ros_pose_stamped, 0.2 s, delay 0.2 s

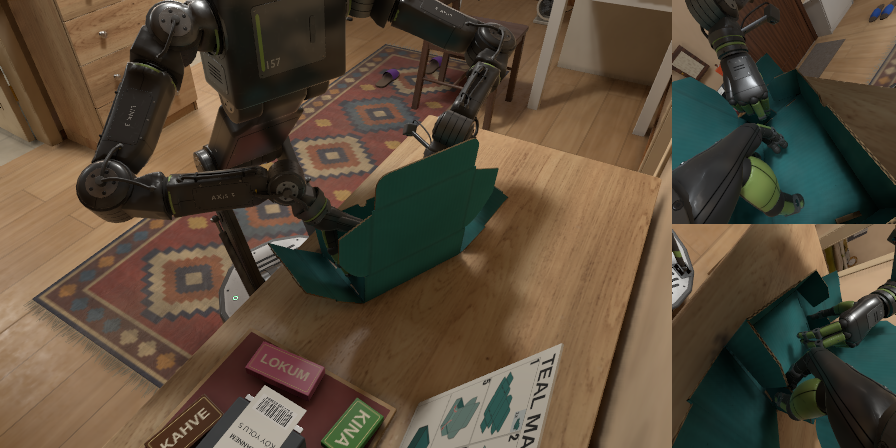R 461 -103 40, 50 -15 -86, 2 99 -16, 0, tips 14 41 124, 18 54 125, 6 51 123, -10 43 56, -22 42 51. L 447 56 44, 9 3 -100, -4 100 3, 68, tips 15 -5 124, 24 -89 125, 7 -89 125, -10 -40 66, -21 -39 59. Base. Camera 1006 -491 752, -62 41 -67, 57 82 -3
right_pose: {position: {x: 0.4611, y: -0.1035, z: 0.0398}, orientation: {x: -0.012, y: 0.963, z: -0.079, w: 0.256}}
right_gripper: {position: 0.0000}
right_thumb: {thumb_x: 0.0141, thumb_y: 0.0408, thumb_z: 0.1237}
right_index: {index_x: 0.0180, index_y: 0.0538, index_z: 0.1250}
right_middle: {middle_x: 0.0056, middle_y: 0.0515, middle_z: 0.1235}
right_ring: {ring_x: -0.0105, ring_y: 0.0427, ring_z: 0.0563}
right_little: {little_x: -0.0219, little_y: 0.0416, little_z: 0.0513}
left_pose: {position: {x: 0.4472, y: 0.0557, z: 0.0443}, orientation: {x: -0.018, y: 0.999, z: 0.016, w: 0.044}}
left_gripper: {position: 0.0685}
left_thumb: {thumb_x: 0.0146, thumb_y: -0.0055, thumb_z: 0.1243}
left_index: {index_x: 0.0237, index_y: -0.0890, index_z: 0.1252}
left_middle: {middle_x: 0.0066, middle_y: -0.0889, middle_z: 0.1252}
left_ring: {ring_x: -0.0096, ring_y: -0.0403, ring_z: 0.0658}
left_little: {little_x: -0.0214, little_y: -0.0393, little_z: 0.0590}
base: {forward: 0.0000, left: 0.0000, turn_left: 0.000}

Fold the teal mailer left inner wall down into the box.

right_pose: {position: {x: 0.4613, y: -0.1060, z: 0.0330}, orientation: {x: -0.019, y: 0.962, z: -0.081, w: 0.262}}
right_thumb: {thumb_x: 0.0203, thumb_y: 0.0718, thumb_z: 0.1079}
right_index: {index_x: 0.0195, index_y: 0.0373, index_z: 0.1174}
right_middle: {middle_x: 0.0051, middle_y: 0.0413, middle_z: 0.1187}
right_ring: {ring_x: -0.0102, ring_y: 0.0429, ring_z: 0.0557}
right_little: {little_x: -0.0214, little_y: 0.0416, little_z: 0.0513}
left_pose: {position: {x: 0.4223, y: 0.0937, z: 0.1058}, orientation: {x: -0.008, y: 0.997, z: 0.021, w: 0.076}}
left_gripper: {position: 0.0338}
left_thumb: {thumb_x: 0.0147, thumb_y: -0.0232, thumb_z: 0.1244}
left_index: {index_x: 0.0237, index_y: -0.0706, index_z: 0.1253}
left_middle: {middle_x: 0.0066, middle_y: -0.0698, middle_z: 0.1253}
left_ring: {ring_x: -0.0096, ring_y: -0.0404, ring_z: 0.0659}
left_little: {little_x: -0.0212, little_y: -0.0393, little_z: 0.0591}
base: {forward: 0.0001, left: 0.0001, turn_left: 0.001}
